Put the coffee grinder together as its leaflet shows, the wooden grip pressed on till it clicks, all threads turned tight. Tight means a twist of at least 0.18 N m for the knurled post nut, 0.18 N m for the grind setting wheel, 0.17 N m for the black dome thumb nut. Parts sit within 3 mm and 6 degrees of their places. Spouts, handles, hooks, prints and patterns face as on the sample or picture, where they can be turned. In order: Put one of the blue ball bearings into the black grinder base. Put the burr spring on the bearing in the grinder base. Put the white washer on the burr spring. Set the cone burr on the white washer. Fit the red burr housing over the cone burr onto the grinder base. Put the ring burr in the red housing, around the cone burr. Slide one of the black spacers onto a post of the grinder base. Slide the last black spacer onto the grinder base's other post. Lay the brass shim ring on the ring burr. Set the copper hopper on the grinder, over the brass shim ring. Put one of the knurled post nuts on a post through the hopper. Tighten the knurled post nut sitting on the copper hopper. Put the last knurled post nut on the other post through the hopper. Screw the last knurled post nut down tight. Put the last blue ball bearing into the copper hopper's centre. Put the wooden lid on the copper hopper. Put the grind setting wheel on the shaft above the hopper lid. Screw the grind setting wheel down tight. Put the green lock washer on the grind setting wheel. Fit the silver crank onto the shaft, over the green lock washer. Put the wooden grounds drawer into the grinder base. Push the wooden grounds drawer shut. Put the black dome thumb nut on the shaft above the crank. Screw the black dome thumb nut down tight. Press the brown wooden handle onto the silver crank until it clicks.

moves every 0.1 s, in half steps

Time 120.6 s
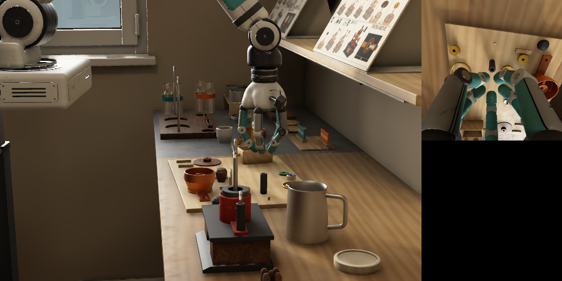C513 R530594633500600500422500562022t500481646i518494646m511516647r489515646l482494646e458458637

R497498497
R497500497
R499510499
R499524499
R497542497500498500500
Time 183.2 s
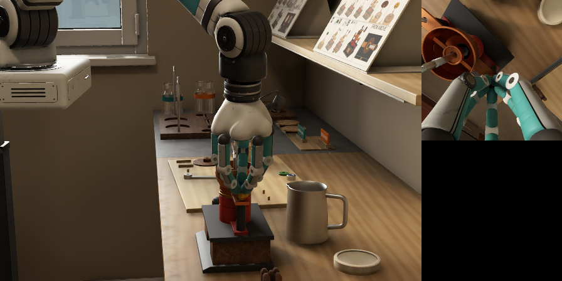C513 R512585530499599512479511403010t500487647i511496646m508511647r492511648l488495647e449475587

R496506504501608513500r501498498
R496506504501606513500
R496506504501606513500r501497498l499499501
R496506504499608514500i501501501r501496499l502503499
R496506504499608514500i502501501r502496499l503504498
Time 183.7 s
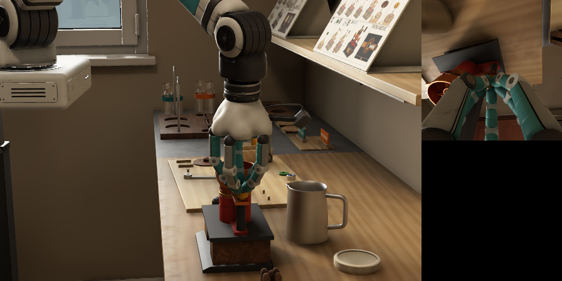C513 R512585530499599512406503466009t500487647i510496646m508511647r492509646l486494648e449475587

R496508504501606513500l503503498
R496508504501606513500r501500500
R496506504501604513500i503501502m499498499r500501500
R497506505499586511500
R497506505500562508500
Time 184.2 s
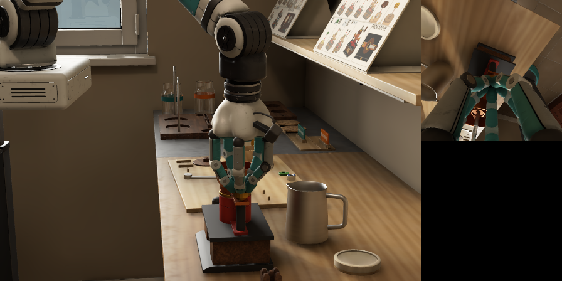C513 R512585530499599511414494550010t500488647i510496646m509511648r493509646l487496647e449475587

R497506505501534504500i504501502l502501499
Rm497497498
Ri504501503
hold
Ri505501503m496496497
R496498504m496496497
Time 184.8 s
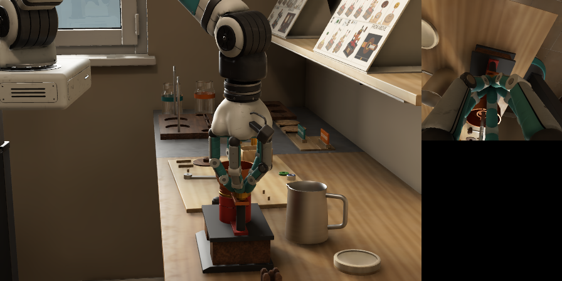C513 R512585530499599511419493558009t500488647i510496646m508511647r493510646l487496647e449475587

R496492504501498501500i506501503m496496497
R496490504500480497500m499498499
R497490503500454494500i502500501m500499500
R499492501500428492500i498500498m500500501
R499496501501408489500i496499498
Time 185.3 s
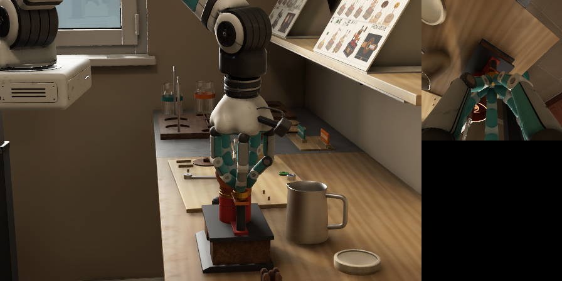C513 R512583530499599512402497519008t500488647i514497648m507510647r493510647l487496647e449474587

R499498501502398487500
R499498501501394486500i498500499
R497498503501394486500
R497498503499396487500m500500499
R499498501501396489500
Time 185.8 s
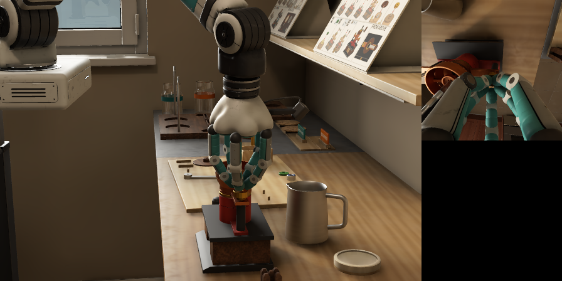C513 R512584530499599512431508428008t500488647i512496647m507510647r493510647l488496647e449474587

R499498501502396487500
R499498501502396487500
R497498503499396487500
R497498503501396486500
R497498503502396487500
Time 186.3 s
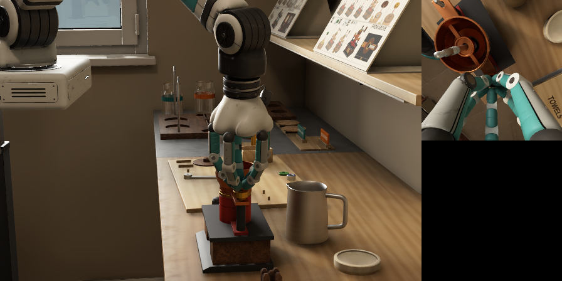C513 R512584530499599513524513404009t500488647i512496647m508510647r493510647l488496647e449474587

R499498501501396489500
R499498501499394487500
R499498501501394486500
R497498503502396487500
R497498503501396489500
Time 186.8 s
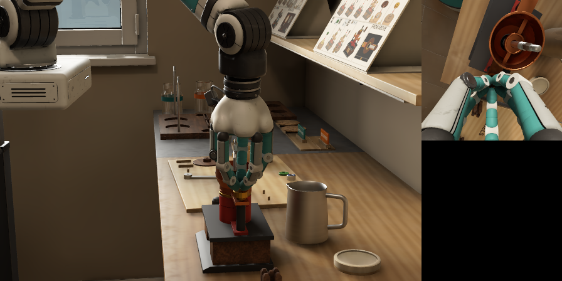C513 R512584530499599513595505468009t500488647i512496647m508510647r493510647l488496647e449474587

R499498501499396487500
R500498503501396486500
R497498503502396487500
R497498503501396489500
R499498501499396487500
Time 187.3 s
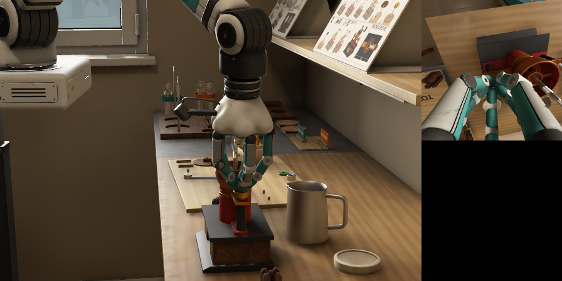C513 R512584530498599512578493562009t500488647i512496647m508510647r493510647l488496647e449474587

R499498501499396487500
R499498501499396487500
R499498501502394487500
R497498503502398487500
R497498503501418489500
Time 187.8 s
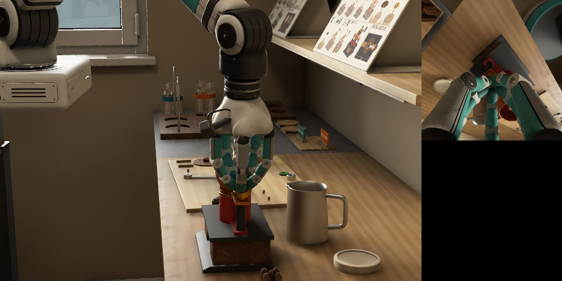C513 R512584530499599512492488599009t500488647i512496647m508510647r493510647l488496647e449474587

R497498503499442493500
R499506501499468496500
R500514503500494500500
R499510501500522503500
R497508503500546506500
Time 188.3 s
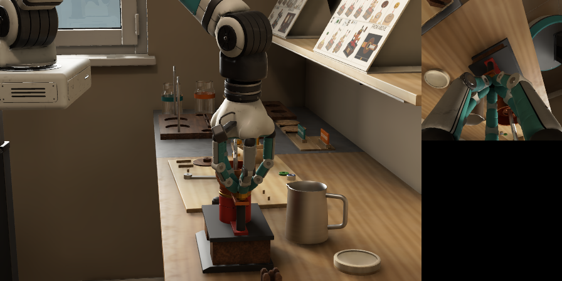C513 R512585530499599512483488598009t500488647i513496647m508510647r493510647l488497647e449475587

R497508503500574508500l501499500
R497508503499596511500i498500499
R496508504501606513500i497500499l501498500
R496508504501606513500
R496508504501606513500i496501498
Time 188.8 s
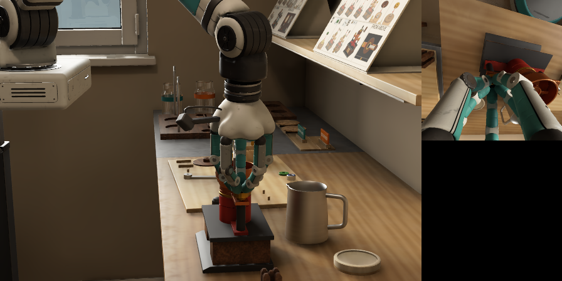C513 R512585530499599512567492574009t500488647i514495648m508510647r493510647l489497646e449475587

R496508504499608514500l501497501
R496508504501608516500i495501498
R496508504502606514500i498501499
R496508504501606513500i499500500l500497502
R494508505501608513500r498499501
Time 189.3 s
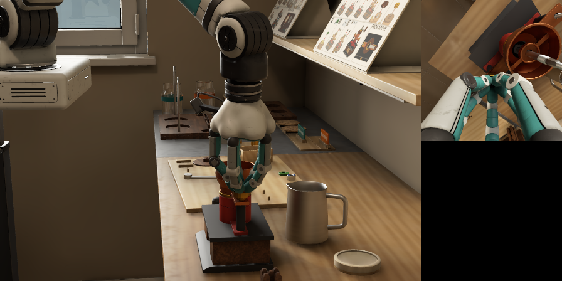C513 R512585530499599512598503483009t500487647i512496647m508510647r494510646l490497646e450475587

R494508505501608513500l498498502
R496508504501606513500
R496508504501606513500
R494508505502608514500r497499501l497497502
R494508505502608514500
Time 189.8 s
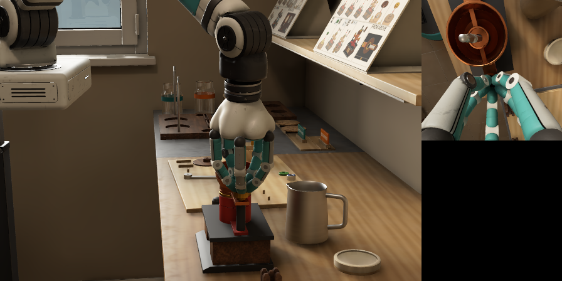C513 R512585530499599512538511408009t500487647i512496647m508510647r494510646l490496647e449475587

R494508505501606513500i499501499l497497501
R495508507501606513500r497500501
R495508507501608513500r496500501
R497508505501608513500l499500500
R497508505501606513500l501501499
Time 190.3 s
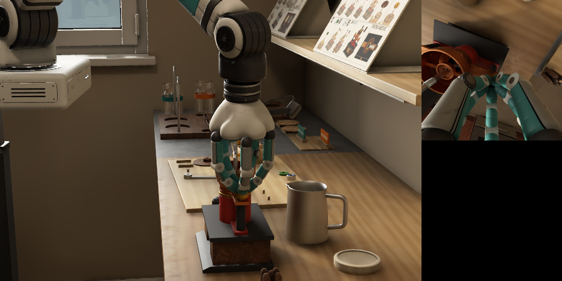C513 R512585530500599512442509419009t500487647i511496646m508510647r493509646l487495647e449475587

R497508505501606513500
R497506505501608513500
R497506505501608513500l501501500
R497508505501606513500i501501501
R495506507499606514500
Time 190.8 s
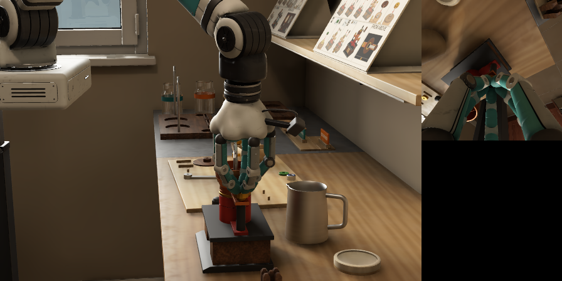C513 R512585530500599511400499504010t500487647i510496646m508511647r492510647l488496647e449475587

R495506507501604513500
R495508507501586510500m498498500r501500500
R494508505501562507500i502501501m498498499
R495506507501534504500m497498499r502500499
Ri503501502
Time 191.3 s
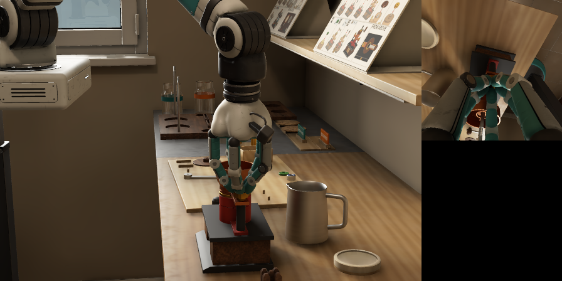C513 R512585530500599511419493558010t500487647i511496646m508511648r493510647l488496647e449475587

Rm497497498
Rl501501499
R497506505
R497498505m496497497
R497490505501498501500i504501502m496496497r500499500
R497490505501480499500m498498498
R497490503500456494500i500501500m500499500
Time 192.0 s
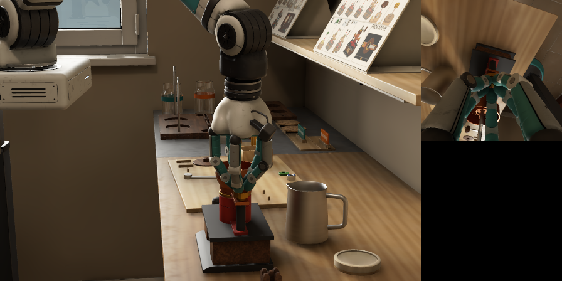C513 R512584531499599512415493552008t500487647i514496648m506509646r492510647l488496647e449474587

R497494500500428492500i498500499m501501501
R499496501501406489500
R499498501502398487500
R499498501501396486500
R499498501501396486500
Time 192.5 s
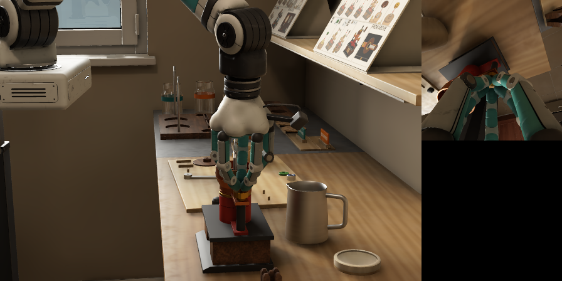C513 R512584530499599512405503470009t500487647i513496647m507510647r492510647l488496647e449474587

R497498503501396489500
R497498503501394489500
R499498501501394486500
R499498501501396486500
R497498503502396487500
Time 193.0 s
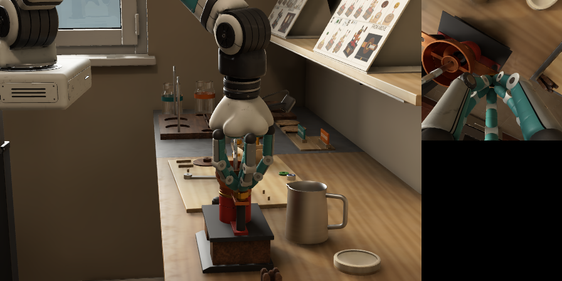C513 R512584530499599512474512404009t500487647i513496647m507510647r492510647l488496647e449474587

R497498503501396489500
R499498501499396487500
R499498501501396486500
R499498501502396487500
R499498501501396489500
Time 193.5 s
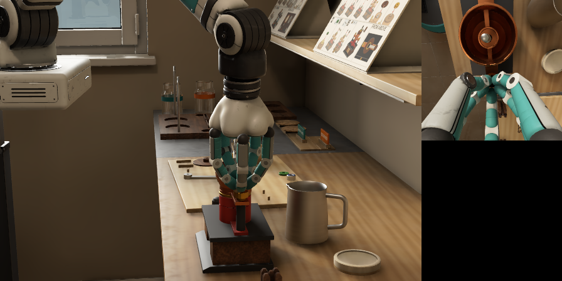C513 R512584530499599513567510427009t500487647i513496647m507510647r492510647l488496647e449474587

R498498504501394489500
R497498503501394486500
R497498503501396486500
R499498501501396489500
R499498501501396489500
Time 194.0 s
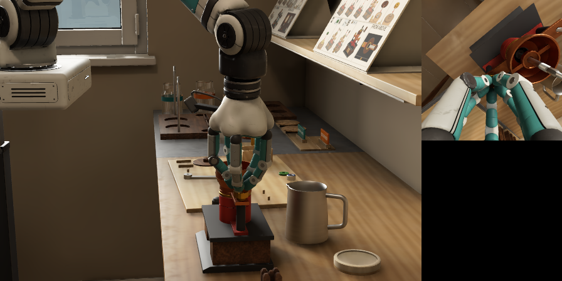C513 R512584530498599512598499518009t500487647i513496647m507510647r492510647l488496647e449474587

R499498501501396486500
R497498503501396486500
R497498503499396487500
R499498501499396487500
R499498501501396489500
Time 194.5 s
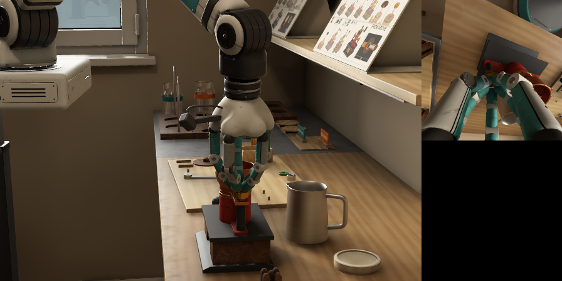C513 R512584530499599512538489592009t500487647i513496647m507510647r492510647l488496647e449474587

R497498503501398489500
R497498503501416489500
R499498501500442492500
R499506501500470497500
R499514501500494500500
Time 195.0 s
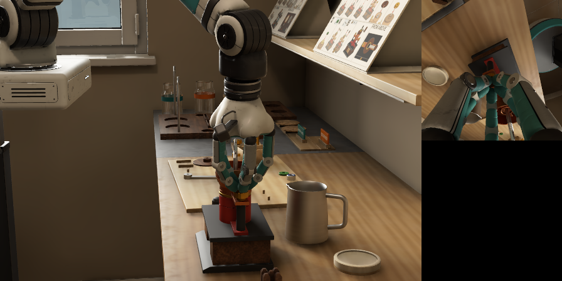C513 R512585530498599512473488596009t500487647i513496647m507510647r492510647l488496647e449475587

R499510501500520503500
R497506503500546506500l500499501
R496506504500574508500i498500499
R496506504499596511500l500498501
R496506504499606514500i497501498
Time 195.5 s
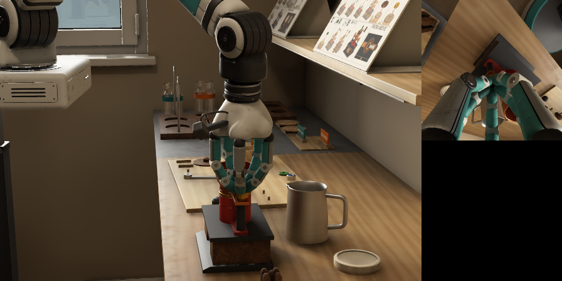C513 R512585530499599512524489597009t500488647i513495648m507510647r493511647l489498646e449475587

R496506504499606514500
R496508504501606513500i496501498
R496508504501608513500l499497502
R494508503501608513500i498501499
R496506504501606513500i499501500l498497502
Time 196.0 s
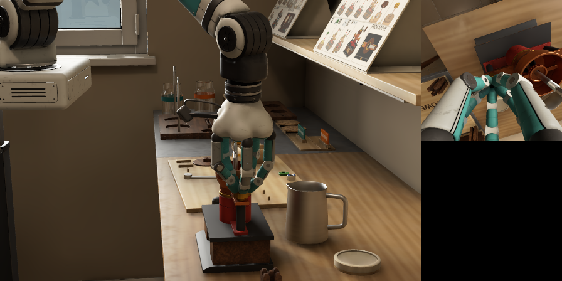C513 R512585530499599512595497532009t500488647i512496647m507510647r493511647l490497646e449475587

R494506505502606514500
R494506505502608514500i499500500l497496503
R496506504501608513500
R496508504501606513500l497495503
R494508505501606513500l496494502
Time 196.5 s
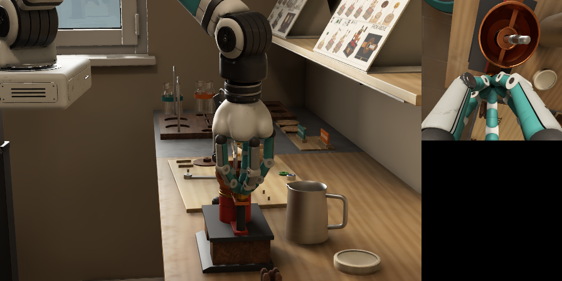C513 R512585530499599512578508438010t500488647i512496647m508510647r493511647l491498646e449475587

R494506505501608513500l495494503
R495506507501608513500l495493503
R497506505502606514500l495494503
R497506505502606514500l495494503
R496506504501608513500
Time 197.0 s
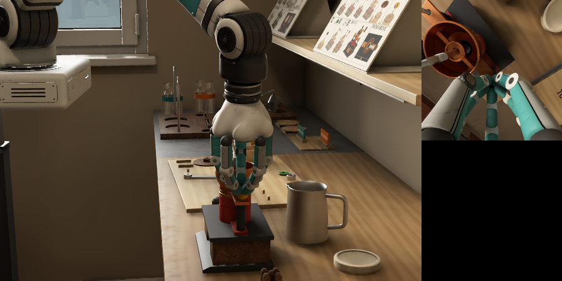C513 R512585530499599512489512401010t500487647i511495647m508510647r492511647l488495647e449475587

R496508504498608513500i501501500
R496508504499606514500r501498499l497497502
R496506504501606513500i501502500r501497498l498498501
R496506504501608513500m500499499
R497506505501608513500r502497498l502503498
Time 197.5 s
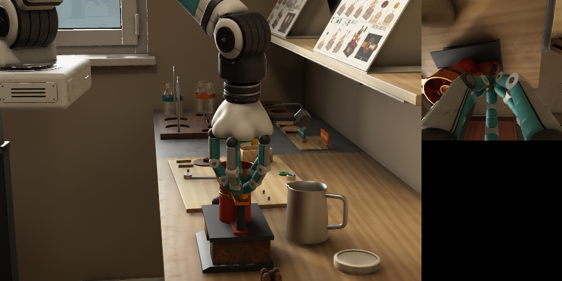C513 R512585530500599512410505456010t500487647i511496646m507510647r492512647l485492649e449475587

R497506505501606513500i502502501r502496498l503504498
R497506505499606514500m499499499
R497506505499604514500m499498499r502495498
R496506504501586510500r500499500
R494506505501562507500i502501502m497497499r500501501
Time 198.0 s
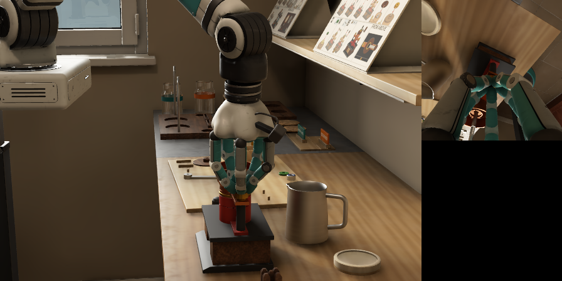C513 R512586530499599511411494546009t500488647i510496646m509511647r494509646l487496647e449475587

R495506507501534504500i503501502
Rm497497498l502501499
hold
Rm496497498
R497506505m496496498
R497498505i504501503m496496498
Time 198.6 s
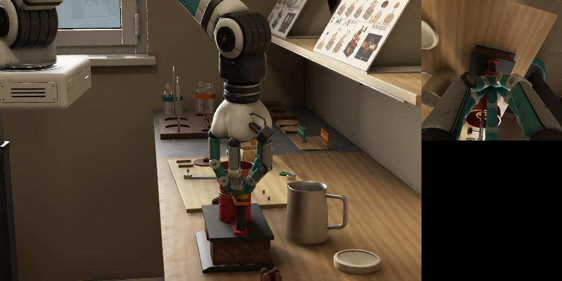C513 R512585530499599511419493558009t500488647i510496646m508511648r493510647l488496647e449475587

R497490505501498501500m496496497
R497490505501478499500
R497492503500456494500i500501500m499499499
R497494500500430492500i498500498m500501500
R497496500501410489500
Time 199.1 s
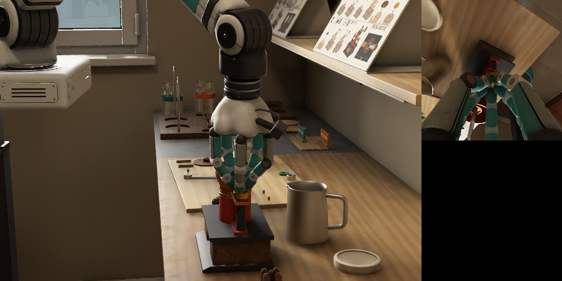C513 R512584530499599512404495529008t500488647i514497648m507509646r493510647l488496647e449474587

R499498501502402487500i498500498m500501500
R497498503502400487500r500500499
R497498503499400487500l501500500
R499498501499400487500
R499496501502400487500
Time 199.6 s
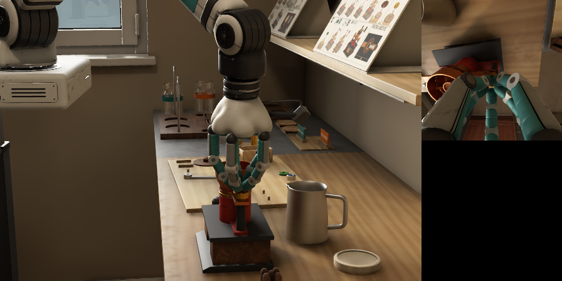C513 R512584530499599512421507439009t500488647i512496647m507510647r492510647l487496647e449474587

R499498501502400487500i499500500
R499498501501400489500
R497498503501400489500
R497498503502400487500
R497498503502402487500
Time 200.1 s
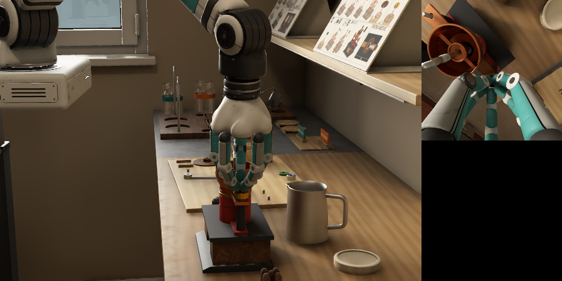C513 R512584530499599513505513401009t500488647i512496647m507510647r492510647l488496647e449474587

R499498501499400487500
R499498501499396487500
R500498503501396489500
R500498503502396487500
R497498503502394487500
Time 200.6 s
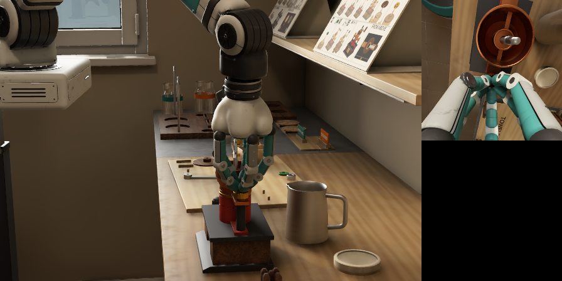C513 R512584530499599513586508450009t500488647i512496647m507510647r492510647l488496647e449475587

R496498501499396487500
R499498501499396487500
R500498503502394487500
R497498503502394487500
R497498503501396486500
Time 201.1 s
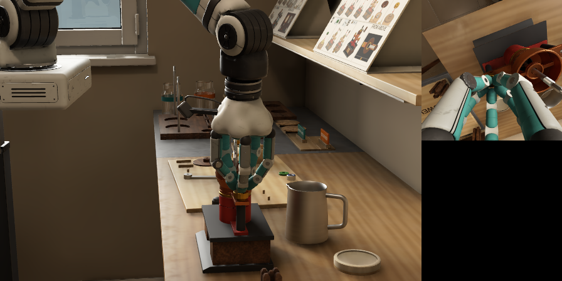C513 R512584530498599513589496546009t500488647i512496647m507510647r492510647l488496647e449475587

R499498501499396487500
R499498501499396487500
R499498501501396489500
R497498503501398489500
R497498503501406489500
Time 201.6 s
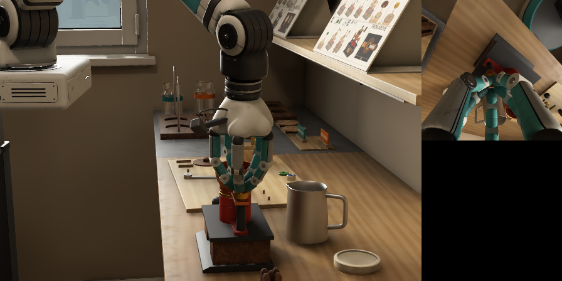C513 R512584530498599512510488599009t500488647i512496647m507510647r492510647l488496647e449475587

R497498503501426489500
R499500501502450493500
R499508501500476497500
R499514501500502500500
R497508503500530503500
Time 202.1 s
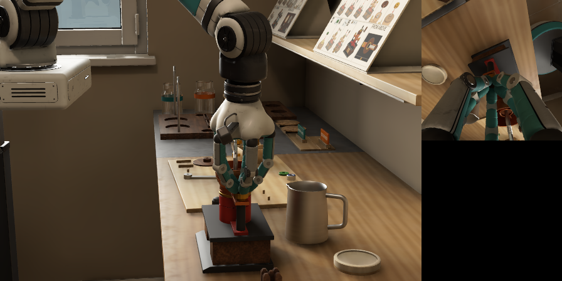C513 R512585530499599512472488595009t500488647i513497647m507510647r492511647l488497647e449475587

R497508503498558507500r501499500l501500499
R497510503499584511500
R497508505501600513500i498500499
R497508505501606513500l502498500
R496508504501606513500i498501499
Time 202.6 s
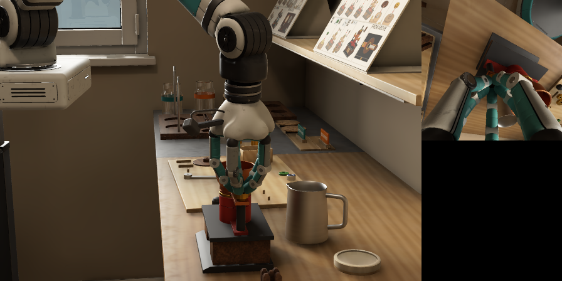C513 R512585530499599512547490588009t500488647i513495647m507510647r493511647l488497646e450475587

R496510504501606513500
R496510504499606514500i497502499l501498501
R496510504499608514500i496502498l501498501
R494510505502608514500i499501499r499499500l500498501
R494510505502606514500r498499500
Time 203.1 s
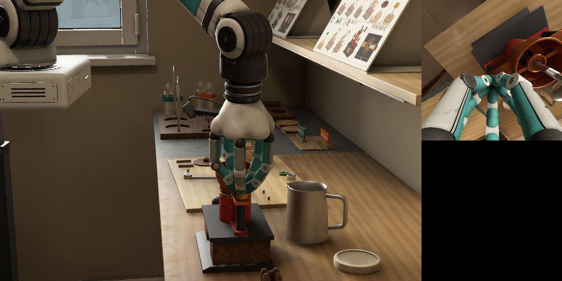C513 R512585530499599512600500508009t500488647i512496647m508510647r494510646l490497646e450475587

R494510505501606513500l500497501
R495510507501608513500i499500500
R494510505501608513500r497499501l499497502
R494512505502606514500i499500500
R494512505502606514500l498497502
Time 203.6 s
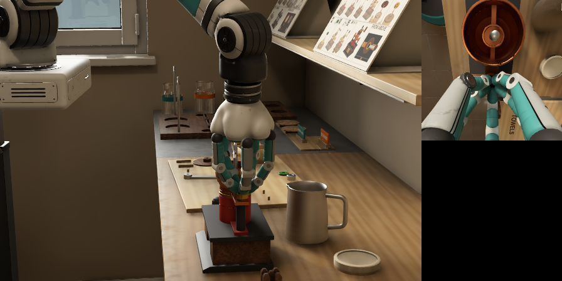C513 R512586530499599512560510421009t500487647i512496647m508510647r495510646l490497646e450475587

R494512505501608513500
R494512508501608513500r495499502l497496502
R494512508501606513500
R495512507502606514500r495499502l497497502
R495512507502608514500i500502499r494499502l497497501
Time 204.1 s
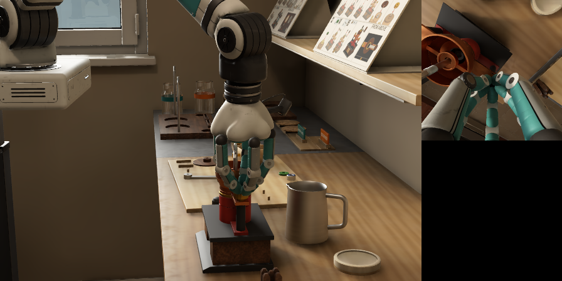C513 R512586530499599511465510407008t500487647i512496647m508510647r496509645l490496647e450475587

R494512508501608513500
R494512508501606513500r492501503
R495510507501604513500i499500500r491502504l497498502
R495510507499598511500r491503504
R495510507501582510500r491504504
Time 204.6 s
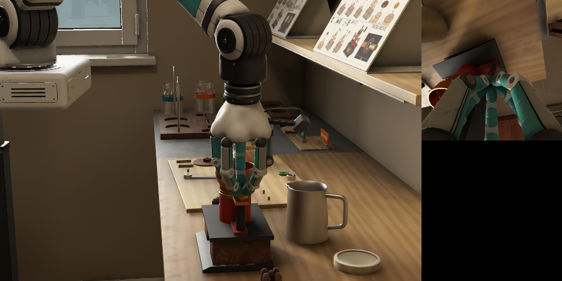C513 R512586530499599511403502476008t500487647i512495647m509511647r495507645l488496647e449475587

R495512507501560507500r491504504l500499500
R497512505501534504500i499502500r492504504
Rm499499500r492504504l501499500
Rr492505504
Rm498499499
R497510505m498498499l502499500
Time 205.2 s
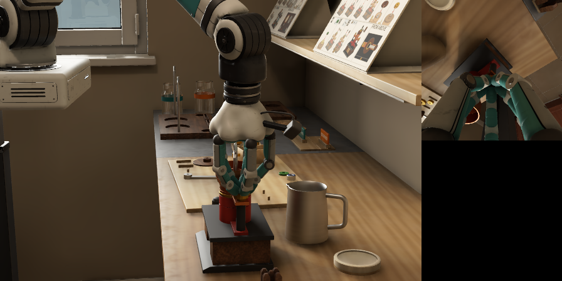C513 R512586530499599512400499504008t500487647i511495647m508511647r493508646l487496647e449475587

R495500507r492506504
R495492507503502500500t500499500i502502499m499500499r490508504l501499500
R497488505510504502500t500495500i506501499m502503499r490510503l496499500
R499486501517508504500t500492499i509499498m504507498r498506498l492498499
R499490499520510504500t500492500i509497500m506508500r502503497l492498500
